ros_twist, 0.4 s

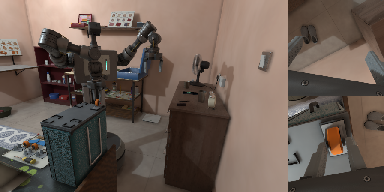R 474 -83 942, 3 1 -100, 72 69 3, 33. L 563 289 1129, 0 0 -100, 0 100 0, 110. Base. Camera 1456 -284 1293, -83 47 -32, 48 88 3

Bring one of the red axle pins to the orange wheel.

right_twist: {linear: {x: -0.035, y: -0.062, z: 0.065}, angular: {x: 0.23, y: 0.22, z: -0.12}}
right_gripper: {position: 0.030}
left_twist: {linear: {x: 0.000, y: 0.000, z: 0.000}, angular: {x: 0.00, y: 0.00, z: 0.00}}
left_gripper: {position: 0.110}
cmd_vel: {linear: {x: 0.000, y: 0.000}, angular: {z: 0.000}}
